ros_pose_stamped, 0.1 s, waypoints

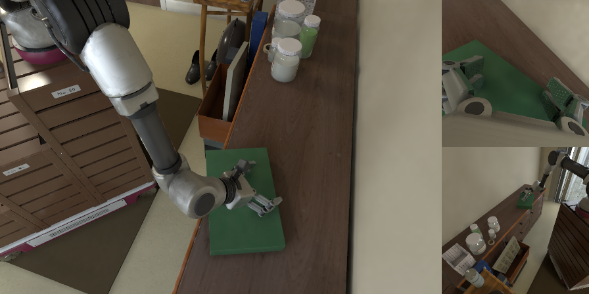R 628 -704 685, 81 0 -58, 0 -100 1, 112. Camera 353 -948 1386, 28 49 -83, 88 -48 1
pose: {position: {x: 0.6277, y: -0.7037, z: 0.6845}, orientation: {x: 0.889, y: 0.004, z: 0.458, w: 0.003}}
gripper: {position: 0.1120}

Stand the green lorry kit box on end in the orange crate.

pose: {position: {x: 0.6094, y: -0.7012, z: 0.6794}, orientation: {x: 0.887, y: 0.037, z: 0.459, w: -0.010}}
